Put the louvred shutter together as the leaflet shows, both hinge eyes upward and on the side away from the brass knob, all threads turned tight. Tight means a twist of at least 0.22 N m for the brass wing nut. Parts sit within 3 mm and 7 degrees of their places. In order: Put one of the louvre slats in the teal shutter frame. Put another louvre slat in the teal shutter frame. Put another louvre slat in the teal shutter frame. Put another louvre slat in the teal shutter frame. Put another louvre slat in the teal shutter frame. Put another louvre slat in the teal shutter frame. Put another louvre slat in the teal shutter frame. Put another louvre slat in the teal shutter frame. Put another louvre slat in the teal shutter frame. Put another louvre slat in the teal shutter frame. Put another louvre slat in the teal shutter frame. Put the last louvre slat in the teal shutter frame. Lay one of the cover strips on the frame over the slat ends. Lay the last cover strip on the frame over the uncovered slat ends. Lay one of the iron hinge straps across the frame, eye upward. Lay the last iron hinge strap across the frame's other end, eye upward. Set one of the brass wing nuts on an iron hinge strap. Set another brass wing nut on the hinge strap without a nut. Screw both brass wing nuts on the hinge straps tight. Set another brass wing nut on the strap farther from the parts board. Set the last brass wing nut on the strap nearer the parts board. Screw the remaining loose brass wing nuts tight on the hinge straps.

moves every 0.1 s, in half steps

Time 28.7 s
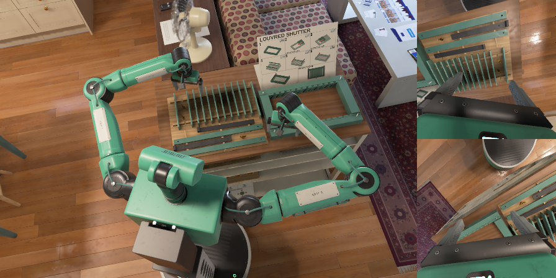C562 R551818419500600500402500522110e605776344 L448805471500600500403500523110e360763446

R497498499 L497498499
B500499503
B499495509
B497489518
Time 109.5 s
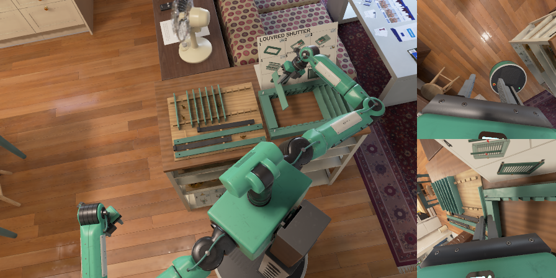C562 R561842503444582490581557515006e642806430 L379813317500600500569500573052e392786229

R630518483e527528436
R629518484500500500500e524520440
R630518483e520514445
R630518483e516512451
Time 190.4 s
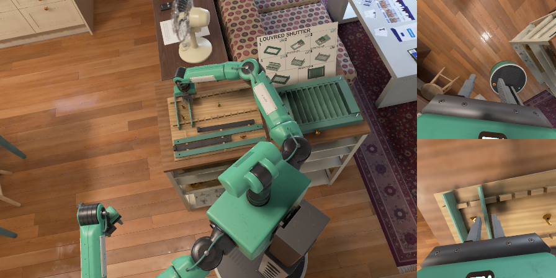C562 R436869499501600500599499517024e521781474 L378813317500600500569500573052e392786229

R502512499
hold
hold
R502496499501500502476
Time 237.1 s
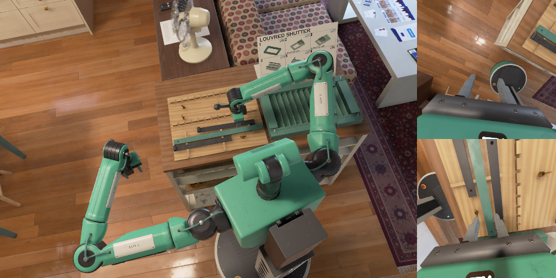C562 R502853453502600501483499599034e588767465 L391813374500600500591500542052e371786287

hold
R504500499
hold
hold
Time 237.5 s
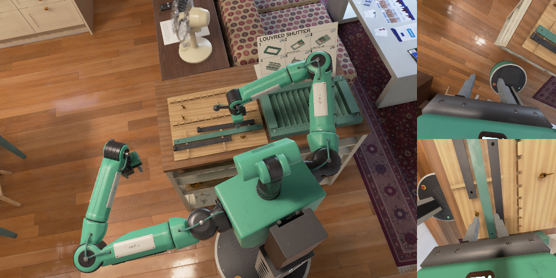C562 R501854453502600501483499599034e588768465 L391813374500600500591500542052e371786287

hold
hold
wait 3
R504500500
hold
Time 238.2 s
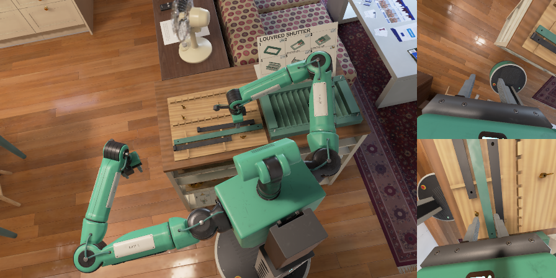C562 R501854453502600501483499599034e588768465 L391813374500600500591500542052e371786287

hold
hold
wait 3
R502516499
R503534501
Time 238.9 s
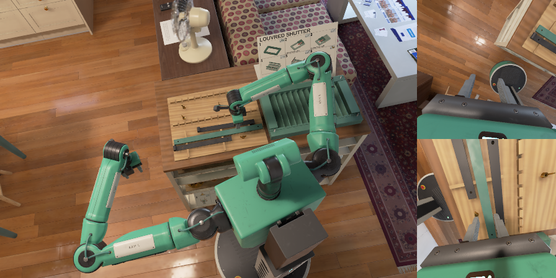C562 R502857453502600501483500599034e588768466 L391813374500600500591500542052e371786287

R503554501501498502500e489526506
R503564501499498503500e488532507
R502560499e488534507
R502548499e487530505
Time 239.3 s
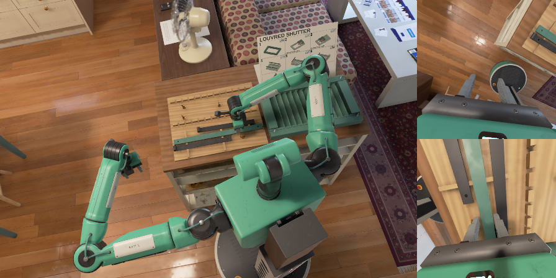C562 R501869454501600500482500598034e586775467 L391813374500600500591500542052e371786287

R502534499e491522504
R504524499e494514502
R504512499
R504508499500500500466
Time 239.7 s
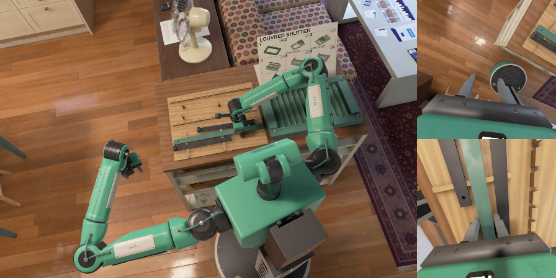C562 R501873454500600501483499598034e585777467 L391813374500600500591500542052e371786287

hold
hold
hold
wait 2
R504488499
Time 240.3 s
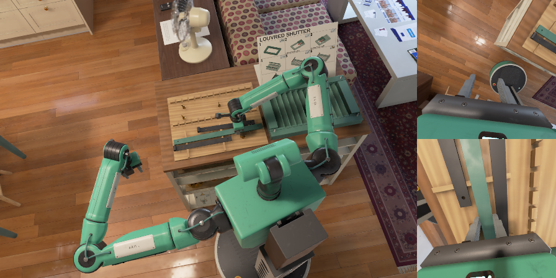C562 R501873454500600501483499598029e585777467 L391813374500600500591500542052e371786287

R504466499
R507432497
R518412496
R542422497
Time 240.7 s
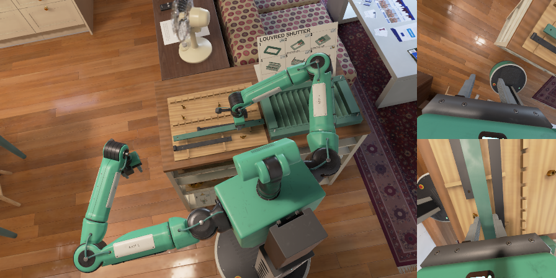C562 R504859453500600501482499598029e589771466 L391813374500600500591500542052e371786287

R570448497e573472483
R599474497e599486478
R618490494e613500471
R626498494499500498500e623510463
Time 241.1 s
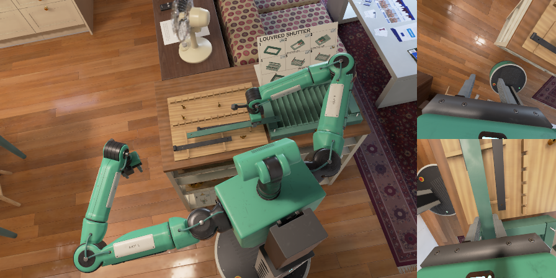C562 R522854453500600500483500598029e610768461 L391813374500600500591500542052e371786287

R626498495e629516452
R628498495e629522439
R626496495
R626498495
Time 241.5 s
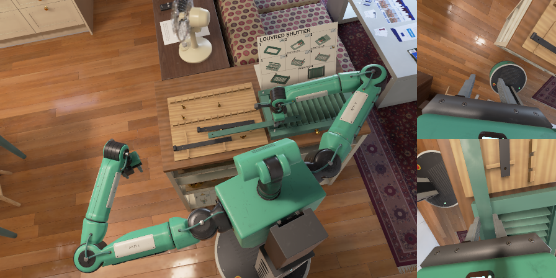C562 R548853452501600501482500598029e638772448 L391813374500600500591500542052e371786287

R626498495e626566402
R626498495
R629498497501500497500
R627498497
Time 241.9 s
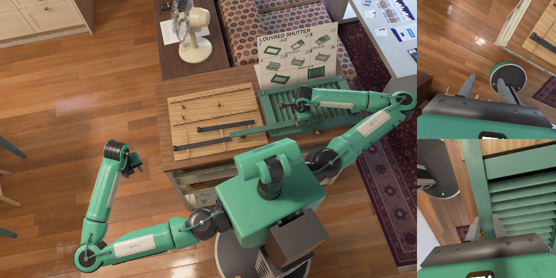C562 R579853452502600501482499598029e663787424 L392813374500600500591500542052e371786287

R626498495
R627498497e557572366
R626498495e538570373
R627498497e525560379
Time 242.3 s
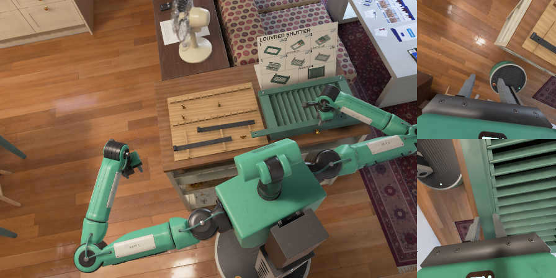C562 R605853451502600501482499598029e676802395 L392813374500600500591500542052e371786288

R625498498e515546392
R612502497e507538410
R593508497501500497500e504522430
R562514500e502508459
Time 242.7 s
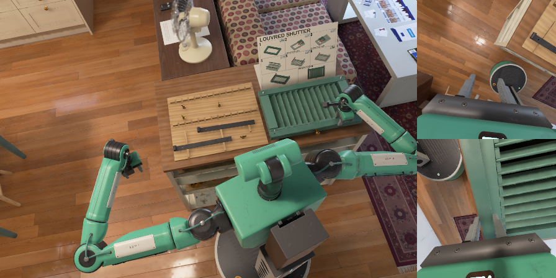C562 R627854450503600501482499598029e678810375 L392813374500600500591500542052e371786288

R534518500e499504481
R513512500
hold
hold
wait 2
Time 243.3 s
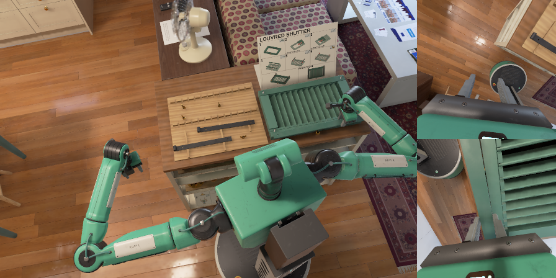C562 R630856450503600501482500598029e678811372 L392813374500600500591500542052e371786288

hold
hold
hold
hold
R499498498
hold
R499498496
hold
R499498498
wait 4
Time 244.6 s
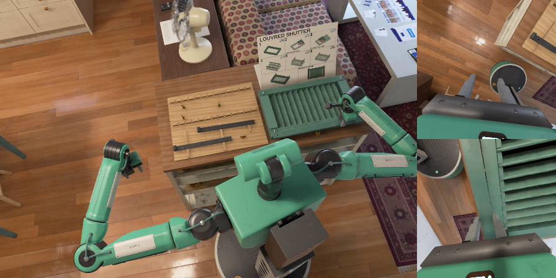C562 R629856450503600501482500598029e678811372 L392813374500600500591500542052e371786288

R499500509
R497504520
R494506534
R491508540e496492546
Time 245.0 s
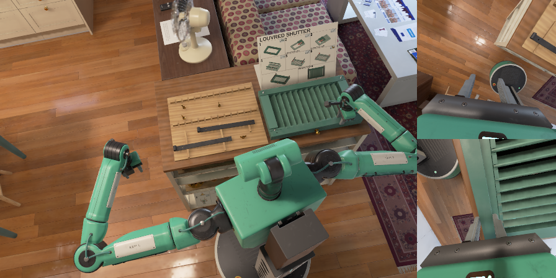C562 R629857455503600501483500598029e678809377 L392813374500600500591500542052e371786288

R494506534e497494537
R497502520
R501504508
R501506502
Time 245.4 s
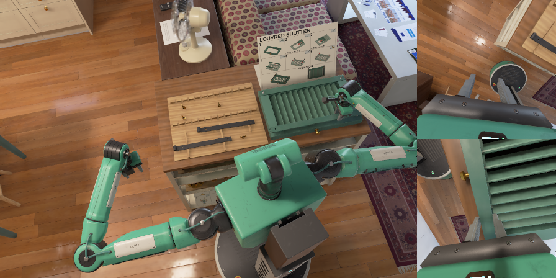C562 R628859460503600501482500598029e678807382 L392813374500600500591500542052e371786288

R502508499
R500506500
R500504504
R499502509
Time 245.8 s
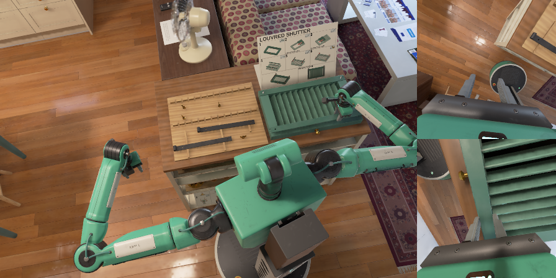C562 R628860461503600501482499598029e678807383 L392813374500600500591500542052e371786288

R499500509
R496498506
R497498499
R499498492
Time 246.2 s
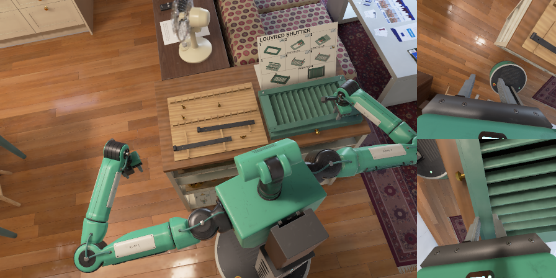C562 R627861462503600501481500598029e678806385 L392813374500600500591500542052e371786288

R501498487
R501498487
R502498493
R501498502
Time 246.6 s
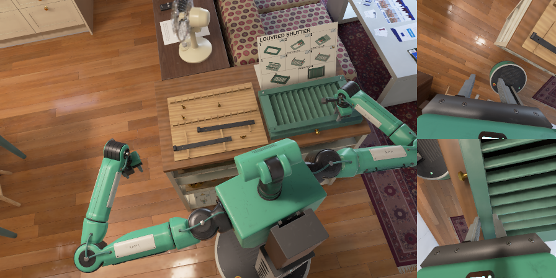C562 R627861460503600501483499599029e678807383 L392813374500600500591500542052e371786288

R501500504
R501502502498500501500
R502504499
R501504497
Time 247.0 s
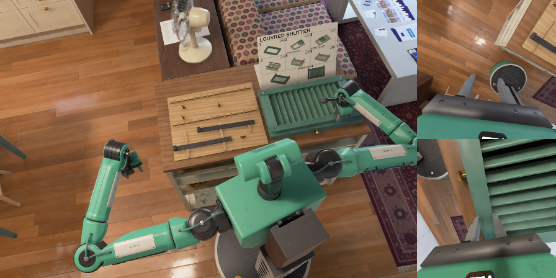C562 R628861461503600500482500598029e678806384 L392813374500600500591500542052e371786288

R500504496501502502500
R500502494
R500502494
R500502494
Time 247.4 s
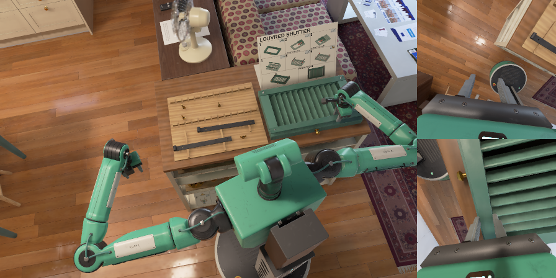C562 R628862461503600500483500599029e678806383 L392813374500600500591500542052e371786288

R499500498e500504500
R498500501e498506505
R499502503499500503500
R502504499
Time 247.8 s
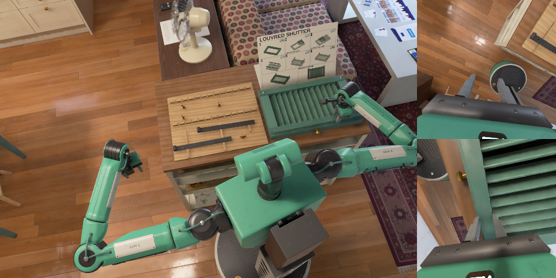C562 R627863461502600500483500599029e678807383 L392813374500600500591500542052e371786288

R501508497501500502500
R499512498
R499514498
R501514497
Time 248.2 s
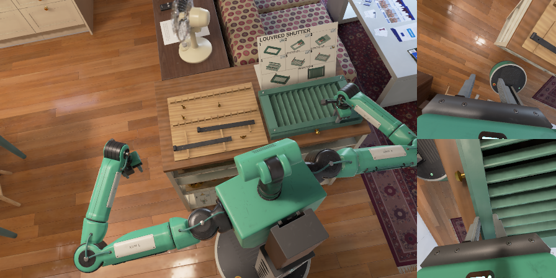C562 R627866461502600500483500599029e678807383 L392813374500600500591500542052e371786288

hold
hold
hold
R502500499500500500511
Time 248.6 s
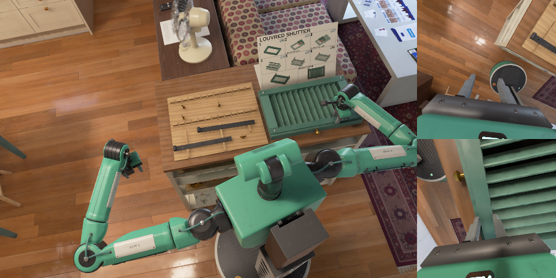C562 R627867461501600500483500599029e678807383 L392813374500600500591500542052e371786288

hold
hold
R499498498
R499488498
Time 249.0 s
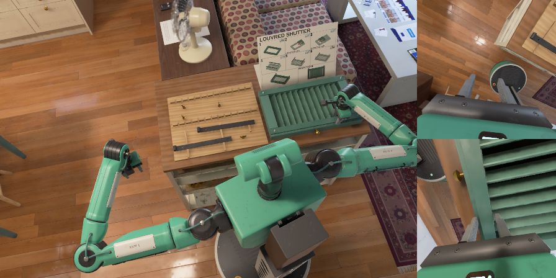C562 R628867461501600500483500599040e678807383 L392813374500600500591500542052e371786288

R499470498
R492452496500500500491e498502507
R478438498e496502518
R450442497e496490536
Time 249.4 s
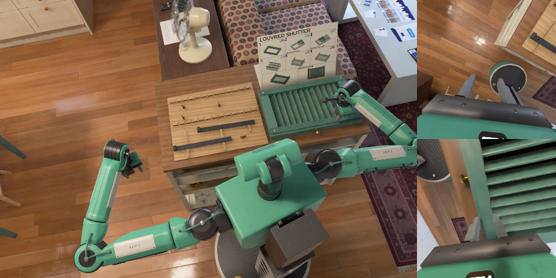C562 R625858461501600500483500599031e678807384 L392813374500600500591500542052e371786288

R418464499e493474560
R394486497499500498500e485462585
R380494498e478452600
R375498498
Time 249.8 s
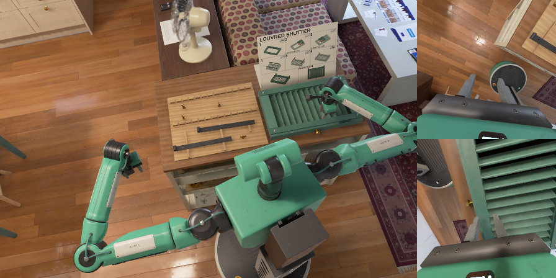C562 R604853461502600500483500599031e675800400 L391813374500600500591500542052e371786288

R375498498
R375498496
R375498498
R375498498
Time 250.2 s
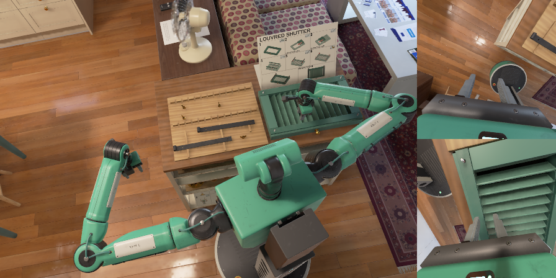C562 R577853460502600500483500599031e662786426 L392813374500600500591500542052e371786288

R375498498500502500500e399442613
R375498498e385442605
R376498499e383454593
R376498499e381466581
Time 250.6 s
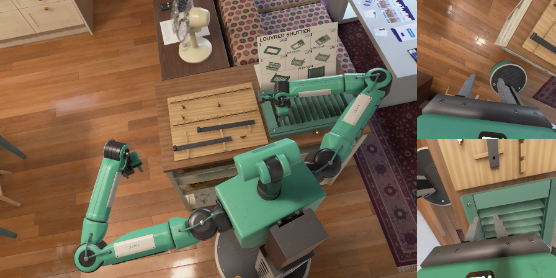C562 R551853460503600500484500599031e639775448 L391813374500600500591500542052e371786288

R373498498e375472572
R374498500e373480560
R374498500e371486550
R374498500e370490540
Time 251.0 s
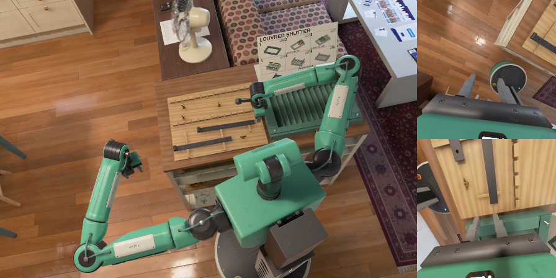C562 R524853460502600500484501599031e612770461 L391813374500600500591500542052e371786287

R374498500501502502500e371496531
R374498500e372500522
R376498499
R380502500
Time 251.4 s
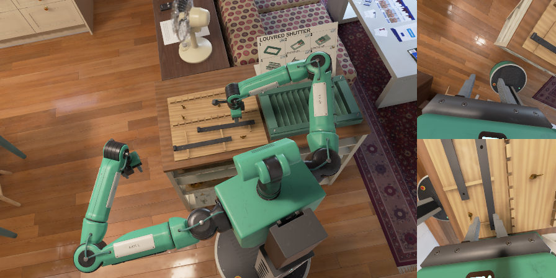C562 R497853460502600500485501599031e585769466 L391813374500600500591500542052e371786287

R387510500
R408528500
R439548502
R467554502
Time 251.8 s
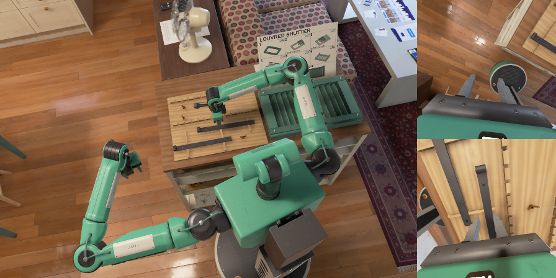C562 R477859459502600500485501599031e565774466 L391813374500600500591500542052e371786287

R488544502
R498526501
hold
hold
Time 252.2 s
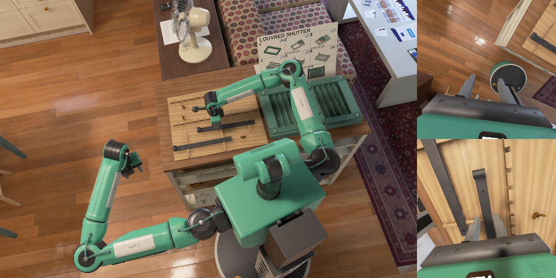C562 R475866460502600500485500599031e562778466 L391813374500600500591500542052e371786287

hold
hold
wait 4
R504498500
hold
